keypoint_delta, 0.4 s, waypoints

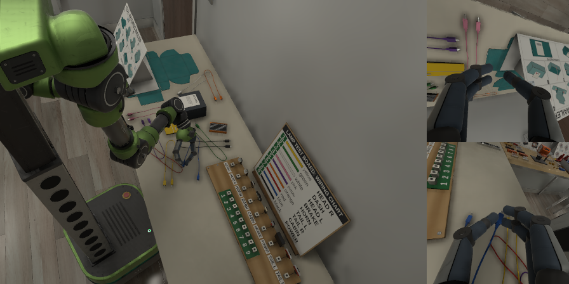R -40 1154 729, -1 51 -86, -91 -37 -20, 5, tips 0 -7 146, 12 17 147, -12 12 145. L -320 1085 1079, 16 88 45, -52 -32 79, 18, tips 0 18 145, 12 -17 146, -12 -17 146. Base. Camera 1252, 6 81 59, 100 -7 0

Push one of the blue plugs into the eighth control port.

R496315567549537543557553540t500513494m500479490 L500500500 B500500500
